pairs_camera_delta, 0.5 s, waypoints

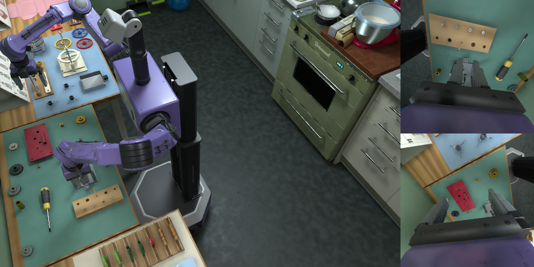R -747 -219 1485, -1 61 79, 98 -15 13, 94. L -470 193 1334, -2 61 79, -90 34 -28, 22. Base. Camera 1309, 1 -61 -79

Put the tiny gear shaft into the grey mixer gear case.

R: position x=-1 y=+0 z=+0 rotation rx=+0.0 ry=+0.0 rz=+0.0 | L: position x=+28 y=+19 z=+9 rotation rx=-0.1 ry=+0.5 rz=-0.4 | base forward=+0 left=+0 turn_left=+0.0
